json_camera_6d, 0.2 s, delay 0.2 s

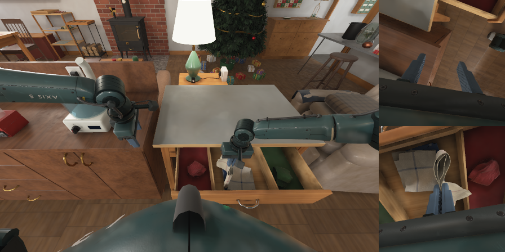R 179 162 604, -2 71 70, -100 -1 -2, 3. L -188 34 499, -2 54 84, 10 84 -54, 62. Base. Head 0 45. Camera 1319, 0 -71 -71
{"right": {"position": [0.179, 0.162, 0.604], "rotation": [0.012, 0.703, -0.711, -1.000, -0.007, -0.023], "gripper": 0.003}, "left": {"position": [-0.188, 0.034, 0.499], "rotation": [0.994, -0.074, 0.077, 0.104, 0.837, -0.538], "gripper": 0.062}, "base": [0.000, 0.000, 0.000], "head": [-0.001, 0.786]}

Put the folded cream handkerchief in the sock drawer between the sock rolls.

{"right": {"position": [0.194, 0.171, 0.612], "rotation": [0.012, 0.704, -0.710, -0.995, -0.065, -0.081], "gripper": 0.001}, "left": {"position": [-0.188, 0.034, 0.499], "rotation": [0.994, -0.074, 0.077, 0.104, 0.837, -0.538], "gripper": 0.062}, "base": [0.000, 0.000, 0.000], "head": [-0.001, 0.787]}
